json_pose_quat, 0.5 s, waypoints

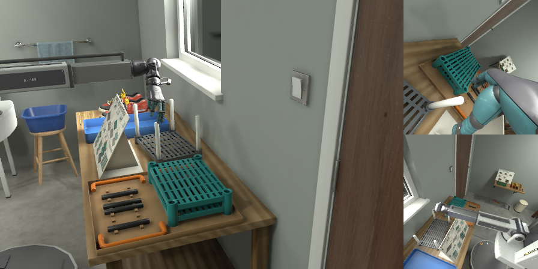R 731 29 239, -24 -8 -97, 25 -97 1, 93, tips 15 -9 122, 23 103 119, 6 102 124, -8 31 78, -18 32 70. Base. Camera 618 -1507 738, 19 91 -36, 98 -21 -2
{"arm": {"position": [0.731, 0.029, 0.239], "rotation": [0.022, 0.984, 0.126, -0.127], "gripper": 0.093, "thumb": [0.015, -0.009, 0.122], "index": [0.023, 0.103, 0.119], "middle": [0.006, 0.102, 0.124], "ring": [-0.008, 0.031, 0.078], "little": [-0.018, 0.032, 0.070]}, "base": [0.000, 0.000, 0.000]}

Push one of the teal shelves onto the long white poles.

{"arm": {"position": [0.731, 0.001, 0.247], "rotation": [-0.031, 0.987, 0.108, -0.113], "gripper": 0.081, "thumb": [0.015, 0.001, 0.122], "index": [0.024, 0.094, 0.122], "middle": [0.006, 0.093, 0.123], "ring": [-0.008, 0.031, 0.077], "little": [-0.018, 0.032, 0.071]}}
